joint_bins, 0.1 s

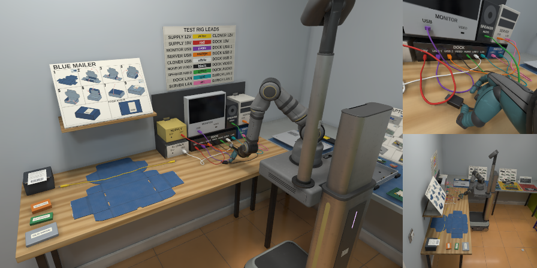R joints -47 41 -5 133 55 -43 45, 415 184 24, 41 40 -82, 70 -71 0, 18, tips 14 18 91, 14 60 92, 5 37 62. Torso joints 580. Base. Camera -639 969 753, 80 -45 -40, -50 -87 -1

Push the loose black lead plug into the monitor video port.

129 133 129 123 127 128 131 57 128 128 128 128 128 128 128 128 128 128 128 128 128
